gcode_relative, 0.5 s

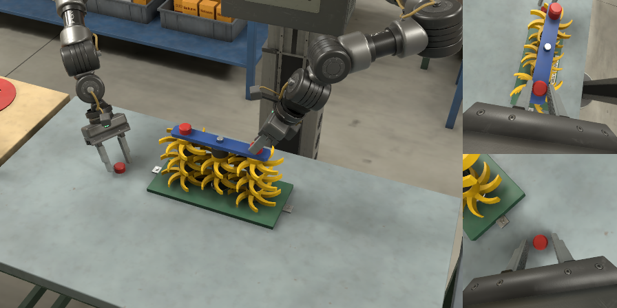R 582 -292 873, 26 42 -87, 84 -53 0, 46. L 565 79 1033, -2 -51 -86, -100 4 0, 29. Base. Camera 1608 386 1932, -72 -25 -65, -34 94 1

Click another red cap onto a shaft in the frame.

T1 G91 G1 X0.1 Y-0.3 Z-0.9
T2 G91 G1 X-0.2 Y0.4 Z-7.2 A0.0 B0.0 C0.0 S0.4
